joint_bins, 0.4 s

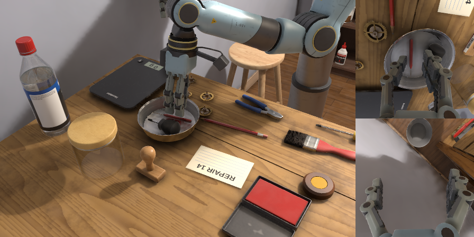R joints 29 0 86 0 -115 0, 515 -241 35, 0 0 -100, 0 100 0, 104. L joints 30 15 84 4 -105 -37, 547 383 52, 14 17 -98, 51 83 22, 31. Torso joints 602. Camera 602 1029 563, -6 -76 -64, -99 13 -6

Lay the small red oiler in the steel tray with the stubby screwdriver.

128 128 128 128 128 128 255 117 165 185 183 107 151 240 128
